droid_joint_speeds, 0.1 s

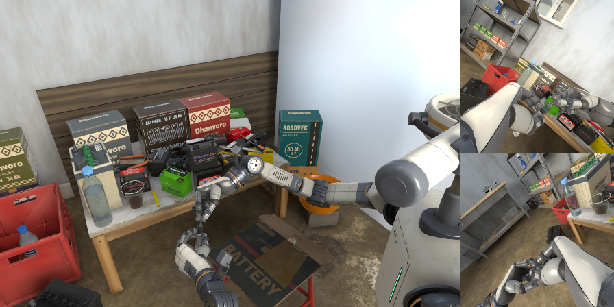R joints 51 33 -25 88 79 -61 57, 567 -68 536, -1 93 -36, 99 -4 -14, 0, tips 15 37 125, 17 51 125, 6 43 71, -10 40 63, -21 40 57. L joints 58 35 -69 89 36 -4 101, 568 -45 486, 12 -97 -21, -98 -7 -21, 10, tips 15 -34 124, 23 -60 125, 6 -59 125, -10 -43 56, -22 -42 51. Torso joints 10. Camera 300 516 1107, 25 -83 -51, -96 -27 -3

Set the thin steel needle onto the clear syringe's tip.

[-0.02, -0.01, -0.01, 0.01, -0.01, 0.02, 0.00, 0.99, 0.000, 0.000, 0.000, 0.000, 0.000, 0.000, 0.000, 0.000, 0.000, 0.000, 0.000, 0.000, 0.000, 0.000, 0.000, 0.00, 0.00, 0.00, 0.00, 0.00, 0.00, 0.00, 1.00, 0.000, 0.000, 0.000, 0.000, 0.000, 0.000, 0.000, 0.000, 0.000, 0.000, 0.000, 0.000, 0.000, 0.000, 0.000, 0.000]
